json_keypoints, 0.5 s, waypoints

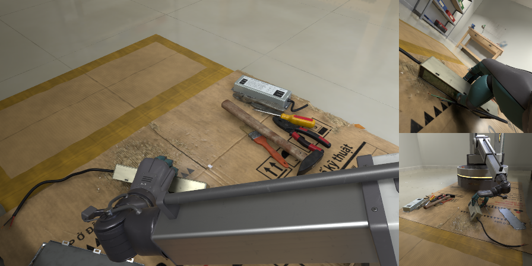R 721 168 71, 28 -45 -85, 43 -73 53, 31, tips 15 25 122, 20 71 123, 4 71 123, -12 71 119, -28 68 107. Camera 325 434 655, 51 -53 -68, -72 -69 0
{"arm": {"points": [687.2, 222.1, 172.4, 710.1, 186.6, 57.3, 731.9, 149.5, 84.3], "thumb": [15.1, 25.0, 121.9], "index": [20.5, 70.6, 122.8], "middle": [4.1, 71.0, 123.1], "ring": [-12.1, 70.7, 119.4], "little": [-27.6, 68.4, 107.4]}}

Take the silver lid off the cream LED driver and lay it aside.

{"arm": {"points": [687.1, 221.9, 171.7, 708.0, 190.3, 53.9, 734.0, 145.8, 86.1], "thumb": [15.6, 24.5, 121.9], "index": [19.0, 80.7, 123.0], "middle": [4.6, 81.2, 124.0], "ring": [-10.6, 81.1, 120.6], "little": [-26.6, 76.4, 107.4]}}
